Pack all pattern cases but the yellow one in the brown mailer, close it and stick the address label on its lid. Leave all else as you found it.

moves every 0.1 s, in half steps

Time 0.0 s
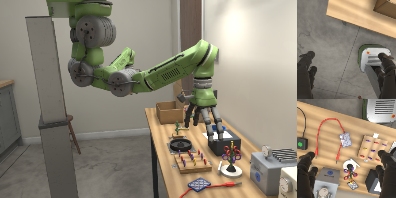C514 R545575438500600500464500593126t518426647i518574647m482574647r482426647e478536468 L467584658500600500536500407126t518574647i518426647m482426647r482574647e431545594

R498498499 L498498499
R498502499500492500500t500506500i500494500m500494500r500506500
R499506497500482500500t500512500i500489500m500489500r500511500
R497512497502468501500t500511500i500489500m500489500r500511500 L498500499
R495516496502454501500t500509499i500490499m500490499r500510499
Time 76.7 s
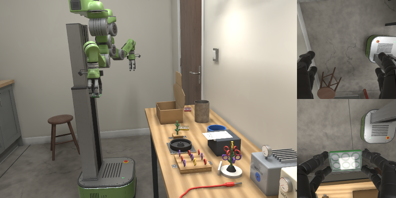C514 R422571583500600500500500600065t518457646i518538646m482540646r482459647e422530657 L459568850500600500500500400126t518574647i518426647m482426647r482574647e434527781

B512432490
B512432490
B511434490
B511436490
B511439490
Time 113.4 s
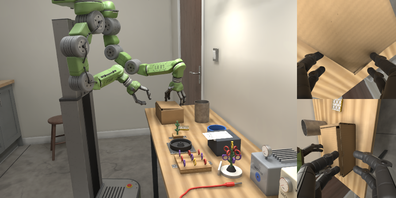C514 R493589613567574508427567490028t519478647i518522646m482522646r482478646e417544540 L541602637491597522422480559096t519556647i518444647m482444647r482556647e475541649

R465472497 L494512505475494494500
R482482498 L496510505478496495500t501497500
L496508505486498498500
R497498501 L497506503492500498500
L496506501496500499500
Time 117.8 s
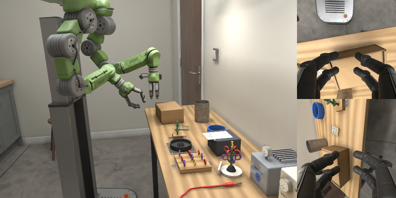C514 R486586579567574508426567491028t519478647i518522646m482522646r482478646e415543506 L507584609500600500509500600032t519524646i518476646m482476646r482524646e436539632

B499439499
B500438499
B499438499
B499440500
B499442500
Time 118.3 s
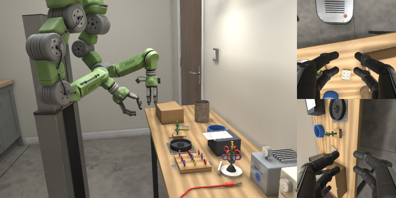C514 R482586545567574508426567491028t519478647i518522646m482522646r482478646e411543473 L504584575500600500510500600032t519524646i518476646m482476646r482524646e432539598

B500446499
B499450499
B499456500
B500462500
B500470499
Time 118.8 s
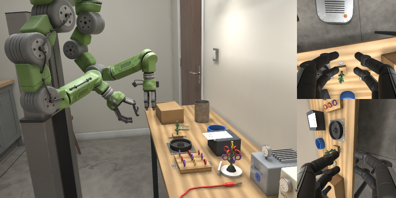C514 R480586520567574508426567491028t519478647i518522646m482522646r482478646e408543447 L501584550500600500510500600032t519524646i518476646m482476646r482524646e429539572

B500478499
B500486500
B500493500
hold
hold
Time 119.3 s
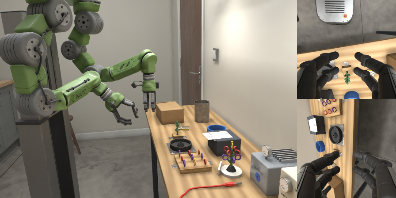C514 R479586515567574508426567491028t519478647i518522646m482522646r482478646e407543440 L501584545500600500510500600032t519524646i518476646m482476646r482524646e429539565

hold
hold
hold
R510508495 L511500487501504498500
R521518492 L527504475501512496500
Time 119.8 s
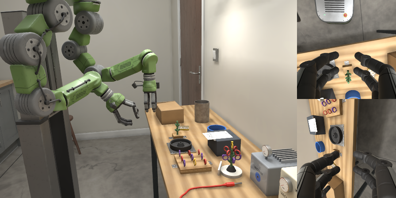C514 R481588515567574508426567491028t519478647i518522646m482522646r482478646e407543440 L502584543501600500512499599032t519524646i518476646m482476646r482524646e430540565

R535528490 L544506461500520492500
R547538485 L558508449502528488500
R558546483 L567510439503536482500
R564554478 L573510435507544479500
R566554477 L575510434509550478500
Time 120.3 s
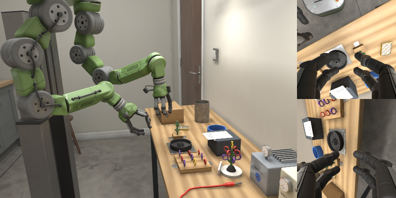C514 R496600510566574508426567491028t519478647i518522646m482522646r482478646e402547448 L521587528515599503543491590032t519524646i518476646m482476646r482524646e442542559

R564552478 L573512435512554476500
R556546482 L570512438514554477500
R547540485 L565512441516554476500
R533528489 L562510444518554476500
R521518492 L559508445520554477500
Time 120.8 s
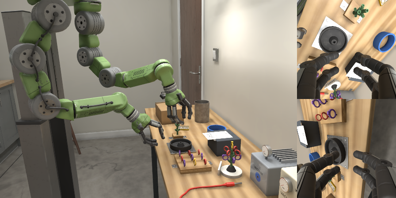C514 R509611506566574508426567491028t519478647i518522646m482522646r482478646e405550457 L540590512536593505577467555032t519524646i518476646m482476646r482524646e452542551

R509508497 L557506447522552476500
L557506447524550476500
L552508454524544478500
L546512462522538482500
L534518477514524488500
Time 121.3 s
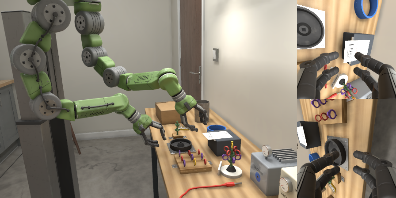C514 R510611506567574508426567491028t519478647i518522646m482522646r482478646e406551458 L555593499554584506583446512032t519524646i518476646m482476646r482524646e459540542

L526518491506512494500
L513512500
hold
L497500503
hold
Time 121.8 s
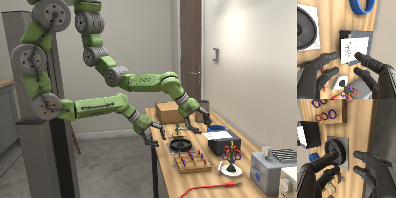C514 R510611506567574508426567491028t519478647i518522646m482522646r482478646e406551458 L558595499555583506583444509032t519524646i518476646m482476646r482524646e461540541

hold
hold
hold
L497498503
hold
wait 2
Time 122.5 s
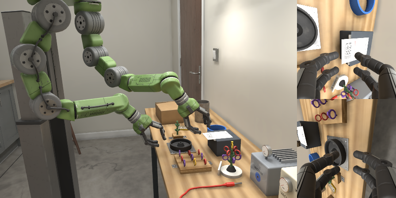C514 R510611506567574508426567491028t519478647i518522646m482522646r482478646e406551458 L558595499556583506583444509032t519524646i518476646m482476646r482524646e461540541

L507512504
L516526509
L522532511
L522532511
L516528509501500498500
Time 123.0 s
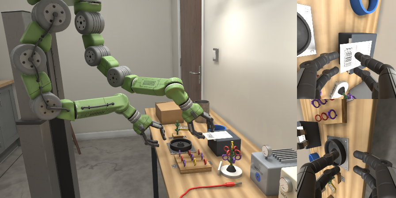C514 R510612506566574508426567491028t519478647i518522646m482522646r482478646e406551458 L563603501555583506583444509032t519524646i518476646m482476646r482524646e464540541

L511522506
L514516502
L518510502
L520504502
L518498503t500498500i500502500m500502500r500497500
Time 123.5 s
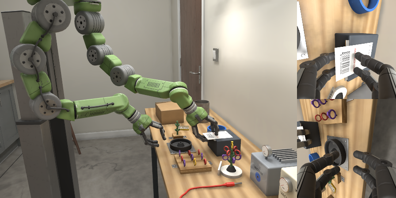C514 R510611506567574508426567491028t519478647i518522646m482522646r482478646e406551458 L568606502556583506582444509032t519524646i518476646m482476646r482524646e469539539

Lt500496500i500504500m500504500r500495500
L497494501t500496500i500504500m500504500
L492492500t500496500i500504500m500504500r500495500
L490492499t500496500i500504500m500504500r500495500
L491494501t500496500i500504500m500504500r500495500
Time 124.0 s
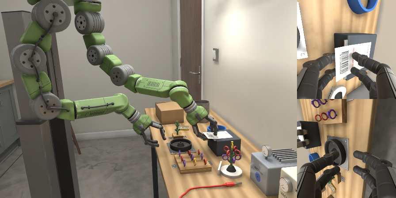C514 R510611506567574508426567491028t519478647i518522646m482522646r482478646e406551458 L567605502556583506582444509020t519517646i518482646m482482646r482517647e469538539

L493494502t500496500i500504500m500504500r500495500
L494492500t500496500i500504500m500504500r500495500
L494492500t500496500i500504500m500504500r500495500
L494494500t500496500i500504500m500504500r500495500
L493494502t500496500i500504500m500505500r500495500
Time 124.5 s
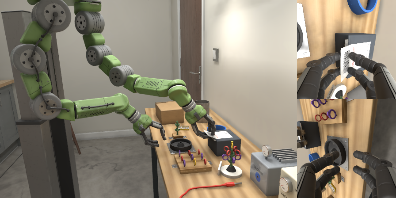C514 R510611506567574508426567491028t519478647i518522646m482522646r482478646e406551458 L566604502556583506582444509008t519511646i518488646m482488646r482509647e467539540

L496494501t500496500i500505500m500505500r500495500
L496494501t500496500i500505500m500505500r500495500
Lt500496500i500505500m500505500
Lt500496500i500505500m500505500r500499499
L494492500t500497498i500506497m500507497r500492496
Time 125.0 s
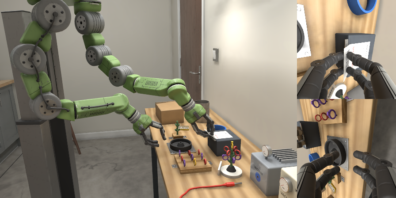C514 R510611506567574508426567491028t519478647i518522646m482522646r482478646e406551458 L565603502556583506582444509000t519507647i518492647m482492648r482507647e467539540

L492486500t500493496i500512494m500512494r500485493
L489484501501500498500t500490494i500516491m500515491r500481490
L487482500500500494500i500514493m500514493r500482491
L485474500500500487500m500513493
L484472499501500484500
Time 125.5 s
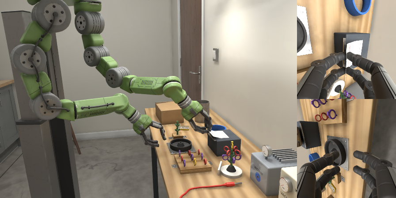C514 R510611506567574508426567491028t519478647i518522646m482522646r482478646e406551458 L563597501561579506578438509000t519506645i518494646m482493646r482505646e462541542

L483472501502500480500m500514493r500484492
L484472499502500480500
L487478500503500484500
L492484500501500490500
L494492500
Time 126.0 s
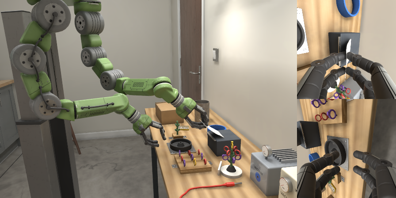C514 R510611506567574508426567491028t519478647i518522646m482522646r482478646e406551458 L560592501571570507569428507000t519506645i518494646m482493646r482504646e455544544

L497496501501500498500
hold
hold
R497496484504504501500
R494494465507508504500 L497498501
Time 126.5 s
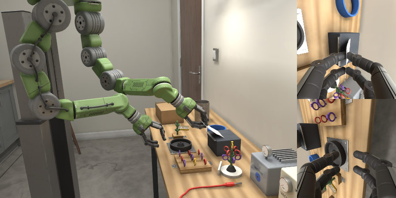C514 R510611503566575508425566494028t519478647i518522646m482522646r482478646e405551458 L560591501572569508569428507000t519506645i518494646m482493646r482504646e455545545

R495492444510514507500
R496488427513522511500
R498482413517532514500
R498478407518540516500
R504474407519546519500
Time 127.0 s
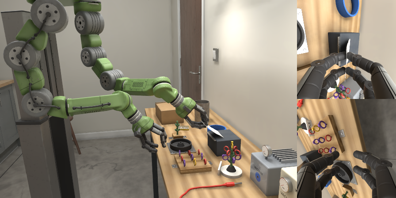C514 R509607481558582503420555525028t519478647i518522646m482522646r482478646e398548462 L560591501572569508569428507000t519506645i518494646m482493646r482504646e455545545

R511472411521550519500 L497496501
R517470419521554519500 L494484500
R519470426521554521500 L489470496
R523470434521554521500 L474456488500504500500
R528468438519554521500 L459448477500512500500
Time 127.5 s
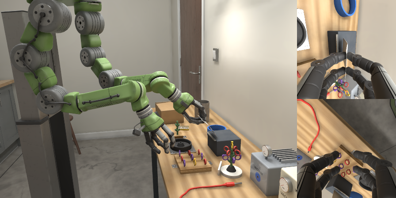C514 R514600460541591497436531571028t519478647i518522646m482522646r482478646e409548468 L556584499572569506569428505000t519506645i518494646m482493646r482504646e453544545

R530466444518554522500 L441458462498522499500
R535466450518552522500 L431470451499532497500
R539468456516550524500 L435478452499538496500
R542468461514548523500 L444482459497540495500
R546466466513548525500 L450484465497542495500
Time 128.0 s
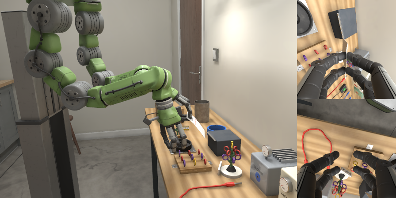C514 R524592447519598498473507596028t519478647i518522646m482522646r482478646e435545464 L540577486572567482565426484000t519506645i518494646m482493646r482504646e442546551

R548466473511548524500 L456484472496540492500
R547468483508544521500 L462488475497536491500
R544472493505538518500 L467490479497532491500
R535476501502528513500 L472490483498524493500
R524482503500518508500 L479492487499514497500
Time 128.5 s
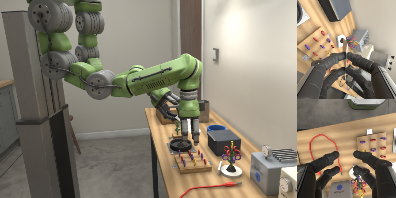C514 R536585444501600500507500600028t519478647i518522646m482522646r482478646e459534459 L531574479568562461553421469000t519506645i518494646m482493646r482504646e435548558

R511490504499510504500 L487496494498508499500
L494498498
hold
hold
hold
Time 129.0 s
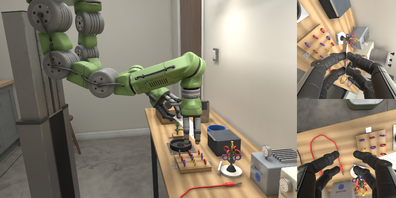C514 R537584444500600500510500599028t519478647i518522646m482522646r482478646e462533459 L530574478567561459552421468000t519506645i518494646m482493646r482504646e435548559

B501504506
B503510517
B505516530
B507522542
B508529552
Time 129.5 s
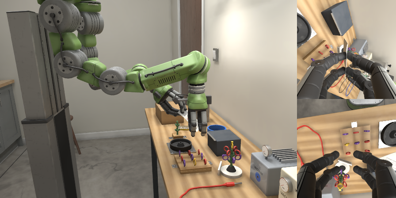C514 R547584466500600500500500600028t519478647i518522646m482522646r482478646e469533470 L536574499571562466556421473000t519506645i518494646m482493646r482504646e434548568

B509534560
B510537567
B511539573
B511541575
B511541576
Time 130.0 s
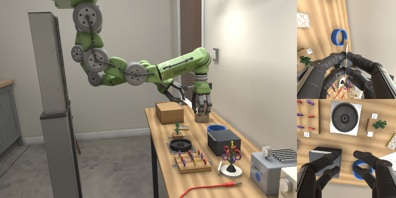C514 R562584527500600500473500596028t519478647i518522646m482522646r482478646e485533509 L543574556578562486561421489000t519506645i518494646m482493646r482504646e426548594

B510540575
B510539572
B510536565
B509532558
B507527550
